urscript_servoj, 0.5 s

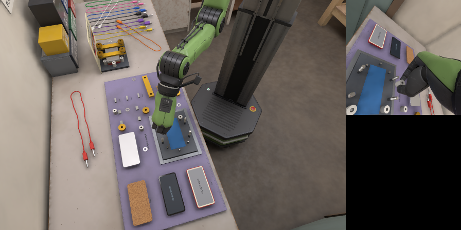R joints 38 -5 66 -66 -26, 689 -110 96, 8 -19 -98, 92 40 0, 4, tips 15 33 124, 16 59 126, 6 44 66, -10 42 59. Torso joints 804. Base. Camera 953 80 728, -44 -25 -86, -50 87 1
servoj([0.6613, -0.0869, 1.1595, -1.1522, -0.4466])
rq_move(244)
set_thumb([0.015, 0.033, 0.124])
set_index([0.016, 0.059, 0.126])
set_middle([0.006, 0.044, 0.066])
set_ring([-0.010, 0.042, 0.059])
set_torso([0.804])
set_base([0.000, 0.000, 0.0000])

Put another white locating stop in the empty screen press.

servoj([0.7695, -0.1875, 0.8227, -0.9402, -0.5487])
rq_move(255)
set_thumb([0.015, 0.039, 0.122])
set_index([0.017, 0.053, 0.124])
set_base([0.000, 0.000, 0.0004])
